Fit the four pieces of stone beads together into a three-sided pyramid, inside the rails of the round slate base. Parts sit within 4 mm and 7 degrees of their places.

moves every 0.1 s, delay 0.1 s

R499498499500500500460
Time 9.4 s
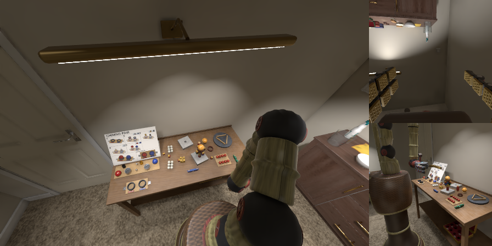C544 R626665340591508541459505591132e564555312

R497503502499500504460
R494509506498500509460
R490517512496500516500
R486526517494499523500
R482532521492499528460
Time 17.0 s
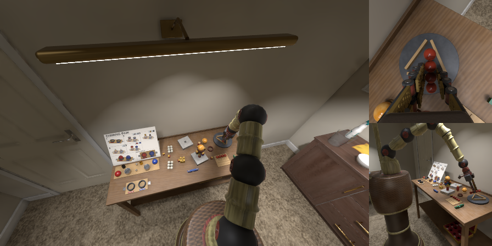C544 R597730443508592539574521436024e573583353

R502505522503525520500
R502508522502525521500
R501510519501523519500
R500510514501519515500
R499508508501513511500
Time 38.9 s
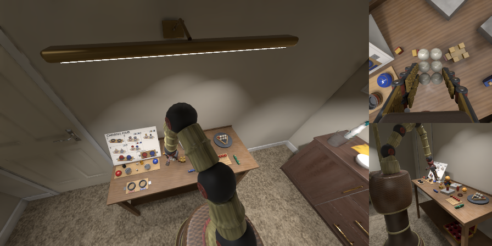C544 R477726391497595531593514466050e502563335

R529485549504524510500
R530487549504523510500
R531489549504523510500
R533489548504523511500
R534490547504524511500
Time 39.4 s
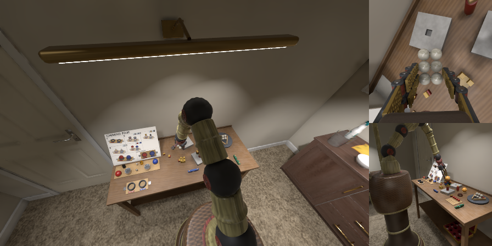C544 R492721417495592538566532432050e515565342

R537491544503524512500
R540492541503524513500
R542493535503523513500
R542493529503522512500
R543494523502522512500
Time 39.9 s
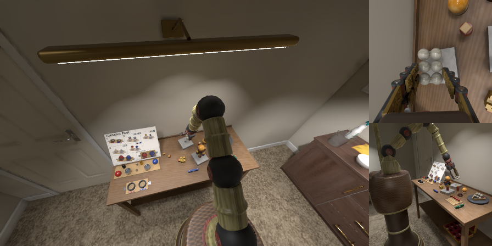C544 R513718440492589546518546413050e528568349

R547496520502522513500
R551497517502523514500
R555498513502523515500
R557498508501523515500
R558500502501522515500
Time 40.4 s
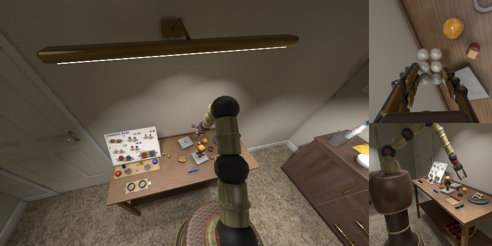C544 R537717449490585551474547416050e546571352

R559500499501522514500
R558501496501522514500
R558501494501521515500
R557504493501521515500
R556506494500521515500
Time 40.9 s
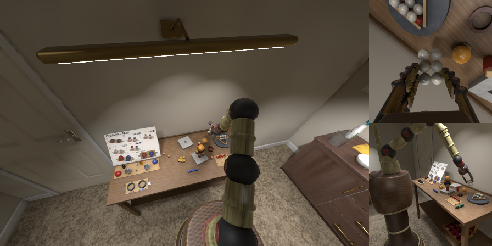C544 R568718449488582556432535435050e565574351

R555509495500521516500
R552512497500521517500
R545518498500521516500
R535521500500519515500
R520521502501515511500
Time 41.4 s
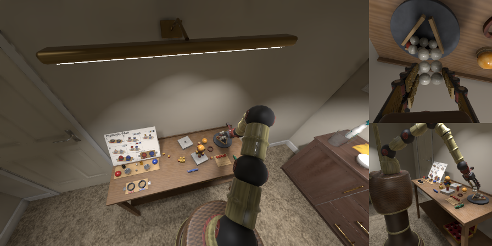C544 R594727448486578561406509467050e582586351

R509517502501510507500
R501508501500505503500
hold
hold
hold
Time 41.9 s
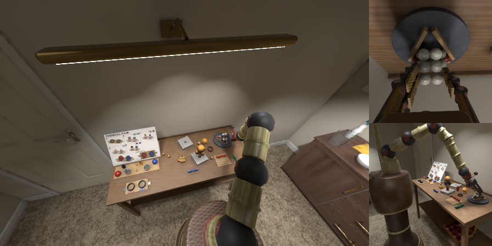C544 R598733449487577562402500479050e584590353

hold
hold
R498498499
R497497499
R497497498
hold
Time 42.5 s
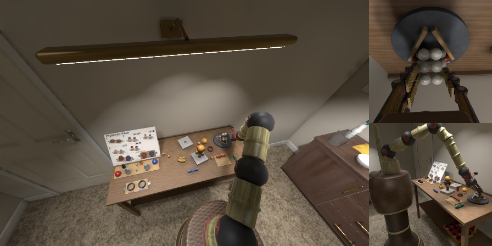C544 R598733449487577562402500479050e584590353

hold
hold
R499503501
R498508503
R498510502
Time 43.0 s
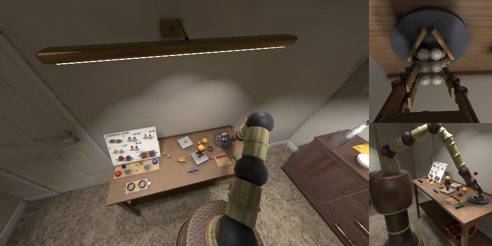C544 R597735450486577562402500479050e584593354

R498509499
R499506498
R499503498
R499501498
hold
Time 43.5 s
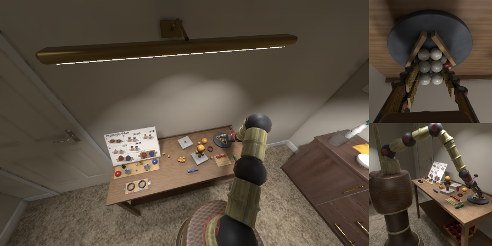C544 R597739450486577562402500479050e584596355

hold
hold
R499498499500499500510
hold
hold
hold
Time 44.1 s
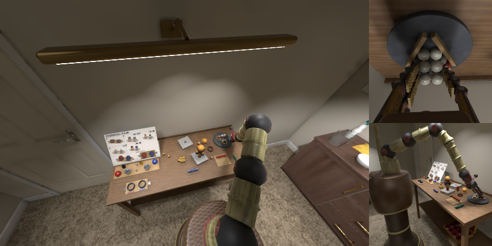C544 R597739450486577562403500478056e585596355

hold
hold
hold
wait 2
R500489491
R502479483500498498474
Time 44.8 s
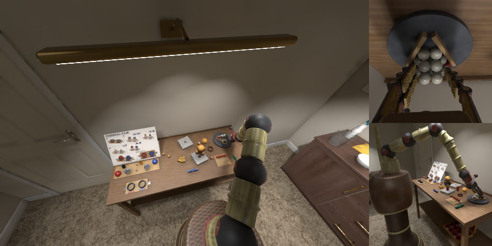C544 R597738449486577562403500478060e585595354

R502472475500491491500
R500475469499483485500
R497484465498477480500
R494494462497473478500
R493500461496470478500
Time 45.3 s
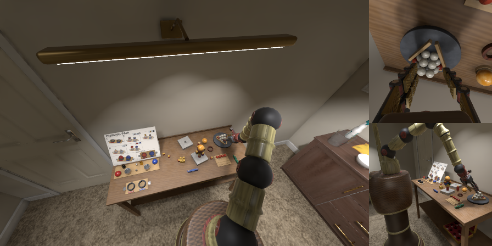C544 R597729434489582557418524449048e584580347

R493501461495469479500
R493501460494468481500
R492502460492467484500
R493502461491467487500
R493504462490468490500
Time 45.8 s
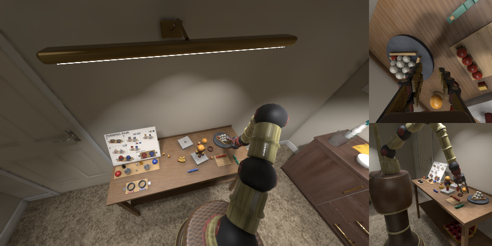C544 R594730414487591540470535411034e583572343

R493507466490469492500
R493512470490469494500
R493516479491474496500
R495518489494482497500
R496513495497490499500
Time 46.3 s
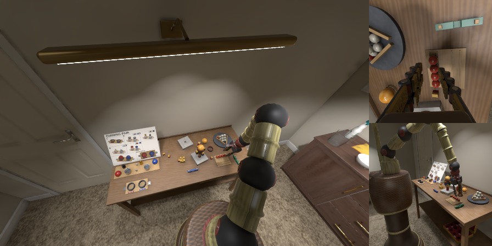C544 R591737402482596519518522404034e583576345

R498504498499496500500
hold
hold
R499504499500501500500
R498510501500502499500
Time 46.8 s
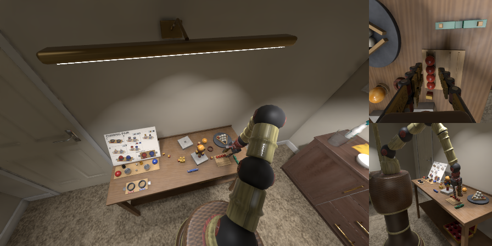C544 R591739402482597518521522405034e584577346

R497515502
R497514502
R497512501500500500500
R497509500500500500480
R498506500
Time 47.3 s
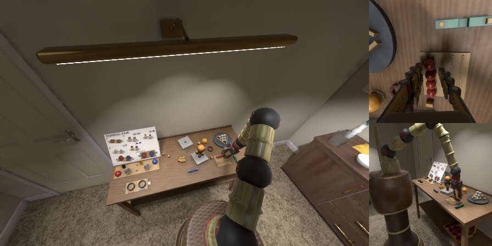C544 R590746403482597517520521404034e584584350

R498503500
hold
R499499499
hold
hold
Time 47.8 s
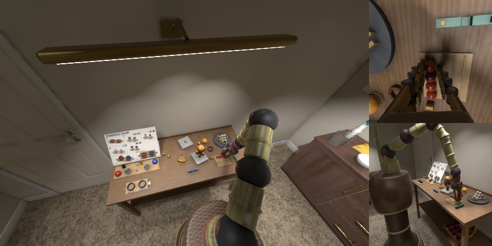C544 R590748404482597517520521404025e584585350

hold
hold
R499488498501499500500
R500477499502497498500
R501465502504493495500
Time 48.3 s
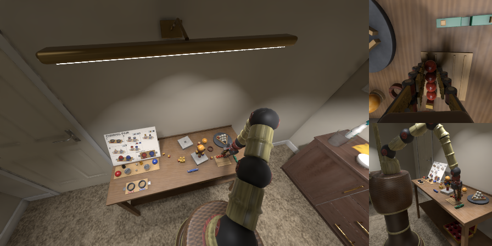C544 R590742403484597519524522405024e583581348

R501461506507487491500
R503465515510481486500
R504473522511477483500
R505480525510477483500
R506483524509479484500
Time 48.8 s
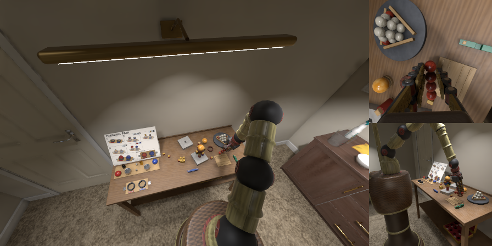C544 R592728413498595531558526423024e575569344

R505485522509479485500
R505486523509478485500
R505487523510476486500
R506488526511474487500
R506490529512472488500
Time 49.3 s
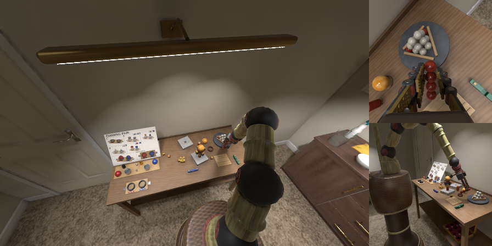C544 R595722426506588548589517458024e570576335

R506492531513471490500e507531490
R506496531514470491500
R506502531515471492500
R504507526515475492500
R501511519513482494500
